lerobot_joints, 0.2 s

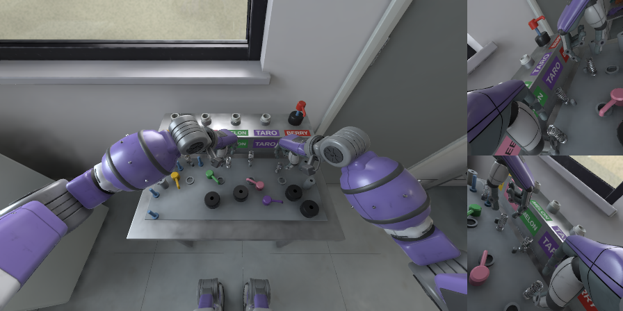R joints 35 39 -20 119 39 -71 6, 461 -166 80, 2 2 -100, 87 49 3, 18, tips 15 23 124, 16 70 125, 7 43 75, -10 40 66. L joints 64 33 -59 110 35 -65 23, 481 19 79, 3 -2 -100, -77 64 -4, 18, tips 15 -24 124, 15 -70 126, 6 -43 75, -10 -40 67. Torso joints 435. Base. Head 0 55. Camera 157 0 546, 57 0 -82, 0 -100 0
{"right_j1.pos": 35.3, "right_j2.pos": 38.5, "right_j3.pos": -20.3, "right_j4.pos": 119.3, "right_j5.pos": 39.0, "right_j6.pos": -70.6, "right_j7.pos": 5.6, "right_grip.pos": 19, "right_thumb_x.pos": 15.2, "right_thumb_y.pos": 23.3, "right_thumb_z.pos": 124.1, "right_index_x.pos": 15.6, "right_index_y.pos": 70.2, "right_index_z.pos": 125.4, "right_middle_x.pos": 6.6, "right_middle_y.pos": 43.2, "right_middle_z.pos": 74.7, "right_ring_x.pos": -10.0, "right_ring_y.pos": 40.0, "right_ring_z.pos": 65.8, "left_j1.pos": 64.3, "left_j2.pos": 33.1, "left_j3.pos": -58.6, "left_j4.pos": 110.4, "left_j5.pos": 35.5, "left_j6.pos": -64.7, "left_j7.pos": 23.2, "left_grip.pos": 19, "left_thumb_x.pos": 15.3, "left_thumb_y.pos": -23.6, "left_thumb_z.pos": 124.2, "left_index_x.pos": 15.3, "left_index_y.pos": -70.0, "left_index_z.pos": 125.6, "left_middle_x.pos": 6.3, "left_middle_y.pos": -43.5, "left_middle_z.pos": 74.7, "left_ring_x.pos": -10.2, "left_ring_y.pos": -40.1, "left_ring_z.pos": 66.5, "t1.pos": 434.6, "forward.pos": 0.0, "left.pos": 0.0, "turn_left.pos": 0.0, "pan.pos": 0.0, "tilt.pos": 55.0}

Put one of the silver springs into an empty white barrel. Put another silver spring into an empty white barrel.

{"right_j1.pos": 34.1, "right_j2.pos": 38.1, "right_j3.pos": -21.0, "right_j4.pos": 117.8, "right_j5.pos": 37.7, "right_j6.pos": -68.2, "right_j7.pos": 4.5, "right_grip.pos": 19, "right_thumb_x.pos": 15.3, "right_thumb_y.pos": 23.1, "right_thumb_z.pos": 124.1, "right_index_x.pos": 15.5, "right_index_y.pos": 70.5, "right_index_z.pos": 125.5, "right_middle_x.pos": 6.6, "right_middle_y.pos": 43.2, "right_middle_z.pos": 74.8, "right_ring_x.pos": -10.4, "right_ring_y.pos": 40.0, "right_ring_z.pos": 65.9, "left_j1.pos": 63.0, "left_j2.pos": 32.9, "left_j3.pos": -59.0, "left_j4.pos": 108.9, "left_j5.pos": 34.3, "left_j6.pos": -62.7, "left_j7.pos": 22.7, "left_grip.pos": 19, "left_thumb_x.pos": 15.2, "left_thumb_y.pos": -23.7, "left_thumb_z.pos": 124.1, "left_index_x.pos": 15.0, "left_index_y.pos": -70.0, "left_index_z.pos": 125.6, "left_middle_x.pos": 6.2, "left_middle_y.pos": -44.3, "left_middle_z.pos": 74.3, "left_ring_x.pos": -10.2, "left_ring_y.pos": -39.5, "left_ring_z.pos": 66.0, "t1.pos": 434.5, "forward.pos": -0.1, "left.pos": 0.2, "turn_left.pos": 0.0, "pan.pos": -0.1, "tilt.pos": 55.0}
